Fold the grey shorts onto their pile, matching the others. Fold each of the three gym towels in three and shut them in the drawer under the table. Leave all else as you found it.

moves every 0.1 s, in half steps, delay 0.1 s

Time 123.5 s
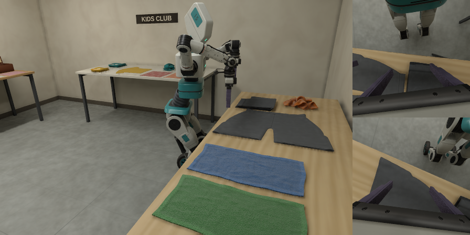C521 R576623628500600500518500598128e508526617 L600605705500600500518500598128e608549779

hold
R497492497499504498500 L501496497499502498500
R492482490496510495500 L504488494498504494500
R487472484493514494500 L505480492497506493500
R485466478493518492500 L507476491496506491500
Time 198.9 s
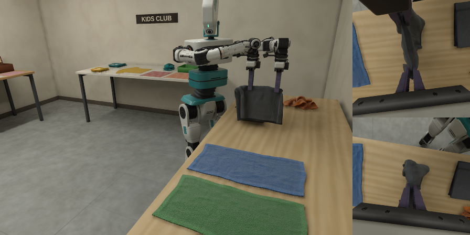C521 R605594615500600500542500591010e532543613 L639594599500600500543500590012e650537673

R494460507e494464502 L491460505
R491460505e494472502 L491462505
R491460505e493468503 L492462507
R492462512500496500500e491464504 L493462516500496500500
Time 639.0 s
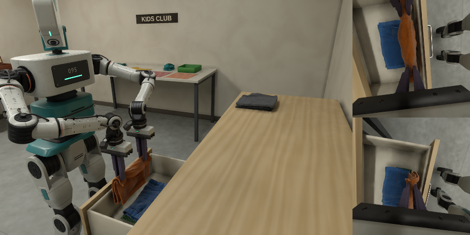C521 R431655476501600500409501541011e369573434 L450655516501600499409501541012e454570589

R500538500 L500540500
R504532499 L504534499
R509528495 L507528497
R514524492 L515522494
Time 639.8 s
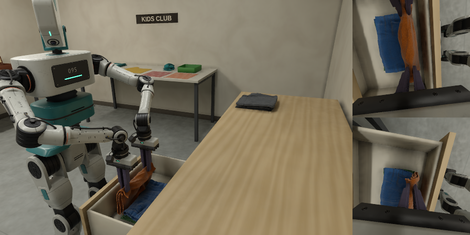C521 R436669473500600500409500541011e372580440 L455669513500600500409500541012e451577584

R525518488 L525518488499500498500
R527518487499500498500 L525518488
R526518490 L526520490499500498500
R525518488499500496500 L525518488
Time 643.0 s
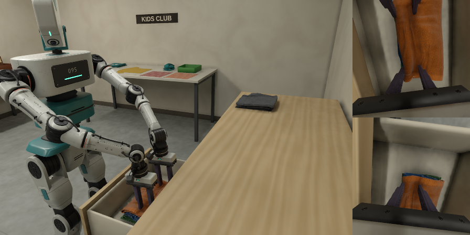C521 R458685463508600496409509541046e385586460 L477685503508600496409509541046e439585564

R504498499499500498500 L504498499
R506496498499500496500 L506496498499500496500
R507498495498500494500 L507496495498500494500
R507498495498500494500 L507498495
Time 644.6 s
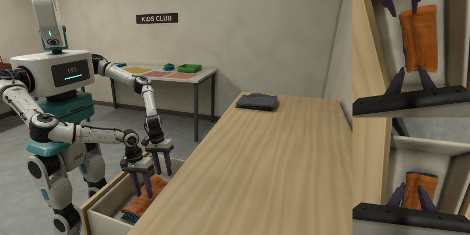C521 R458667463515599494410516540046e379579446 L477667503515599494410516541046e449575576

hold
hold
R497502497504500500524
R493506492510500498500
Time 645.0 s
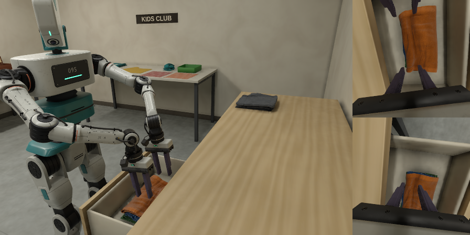C521 R457668463514599494410516540046e379578446 L477668503514599494410516541046e449575576

R489508487516500496500
R488506485519500495500
R487506484522500496500
R485510482524500495500
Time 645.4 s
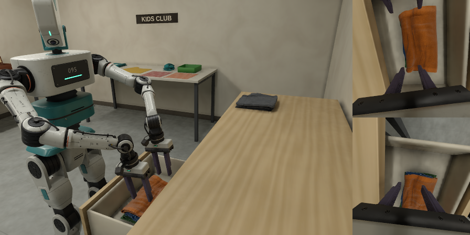C521 R455669460517598508410512543070e372581440 L477668503514599494410516541046e449575576

R485510482524498495500
R482510481524498495500
R484510481523500493500
R484510481523500493500
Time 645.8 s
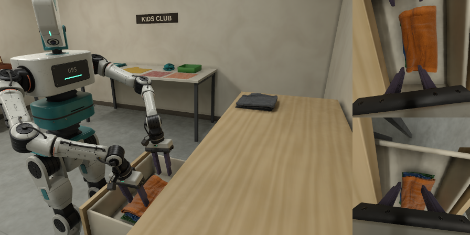C521 R451671457521595524410509544070e367583437 L477668503514599494410516541046e449575576

R485508484523500493500
R488508485520500496500
R489508487516500498500
R490506491514500497500
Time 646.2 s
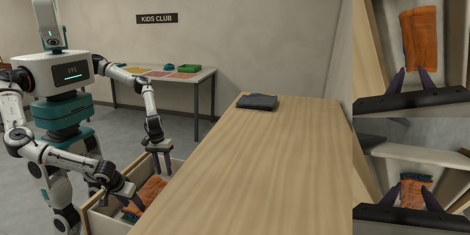C521 R448673453525588540411505545070e362587437 L477668503514599494410516541046e449575576

hold
hold
hold
hold
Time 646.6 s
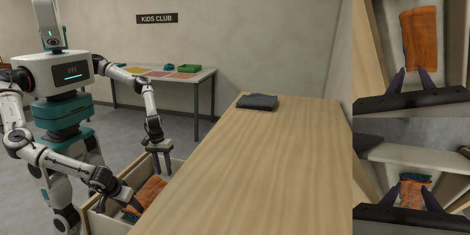C521 R447674452526587543411504545070e361588437 L477668503514599494410516541046e449575576

R498484501496500501460e499484486 L499486503497500503500
R497468503494500502460 L498472507495500504500
R496460506493500503460 L501464513495500504500
R493460509491500505500 L501462514496502506500
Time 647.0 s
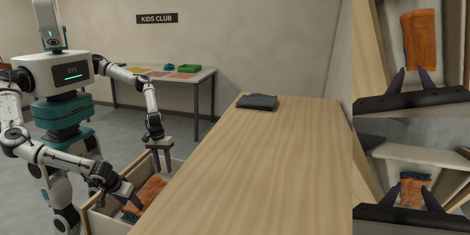C521 R447668453525589539411505545069e359584433 L477663505512599491410515540046e451573580

R492458512490500506500 L502460516494502507500
R491456514489500504479 L502462521494500507500
R488460518489500504500 L501466525494500507500
R484466519489500504500 L502470527492502507500
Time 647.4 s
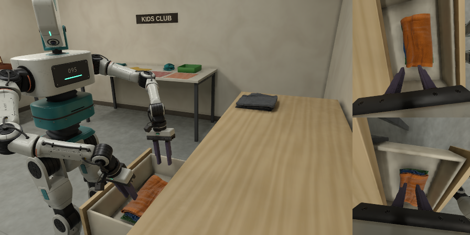C521 R445659456521593531411505545026e357579429 L477654509508599486409512540046e454569589

R483474524488500502500 L503480531493502509500
R482482524488500502500 L505486535490502508500
R476490531486500503500 L504492539490502508500
R473490534486500501500 L507494545490500508500
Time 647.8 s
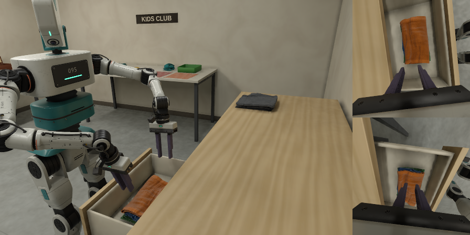C521 R440655462520596522411508545026e356576427 L478651517501598480409510541046e455569600

R468492540486500501500 L509494550491500510500
R465492543486500501500e503488497 L508496555489502511500
R462494547486500501500 L509498557488502509500
R459494550487502501500 L511498560488500509500
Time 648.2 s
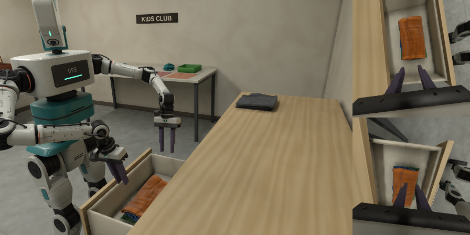C521 R433653471519598511411513544026e356574426 L480650528494596472409507541046e454569614

R456496553487502501500 L512496564488500509500
R455498554487500501500 L512498564490500508500
R455498554487500499500 L514498563490500506500
R456498553487502499500 L514498563490502506500
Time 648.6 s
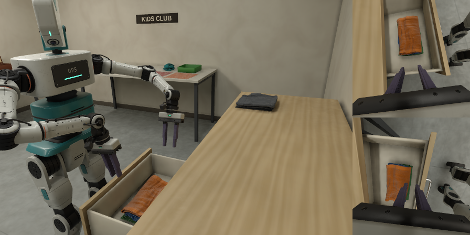C521 R425652481520598502411517543026e357575428 L483649540490593465409505541046e451569624

R458498553489502500500 L513498561490502508500
R459500550489500500500 L512500558492500507500
R460500546489500500500 L512500553491500505500
R467500541491500499500 L510502548493500505500
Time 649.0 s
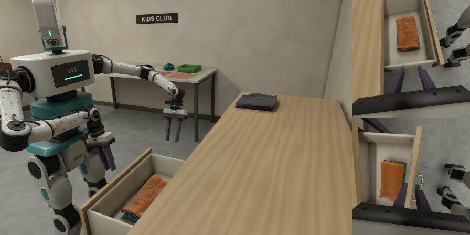C521 R415652494521597492412523542026e364580433 L486649555484589457409503541046e446569636

R480500525 L507500529494500502500
L502500510498500501500
R500500500500500500500
hold
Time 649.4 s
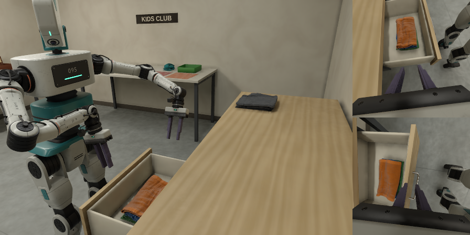C521 R412651497522597490412524541026e366581436 L487649559483588455409503541046e445569638

R500500500
R501500497500500500486 L499500496502500499466
R513502489501500502500 L493500483504500499500
R526502479 L488502470506500498500
R534500476501500502500 L487504462509500496500e515492477
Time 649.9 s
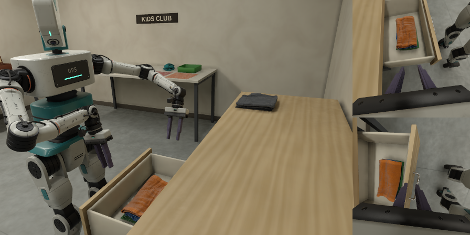C521 R413652496521597490412524541026e366581435 L486649557484589457409503541046e446569637

R535500474501500502500 L486502458509500496500
R536502471501500504500e504482494 L484502455509500495500
R538502470503500503500 L485506456510500494500
R540502471 L484506455511500496500
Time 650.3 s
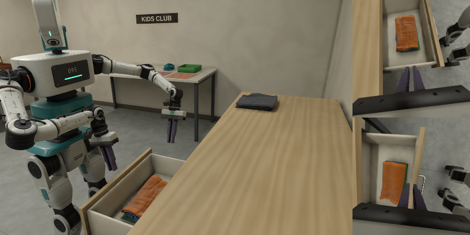C521 R422652489519598491411521542012e367577434 L482650547487592463409504541012e449568630

R540504470501500502500 L486506452511500496500
R540506470501500504500 L485510450512500493500
R540508470501500504500 L483512451512500493500
R540508471501500504500 L485512450510500494500
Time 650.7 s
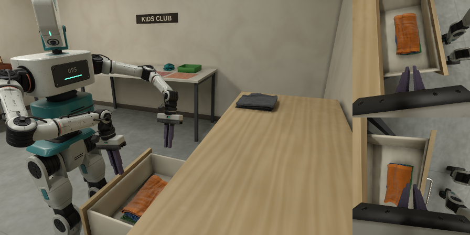C521 R430653483516598492411518542012e368576434 L479652537491596472409504541012e453569619

R539508472501500504500 L486514452512500493500
R537508473501500504500 L486516452512500493500
R536510471501500504500 L486516454512500493500
R537516473503500503500 L487520451512500493500
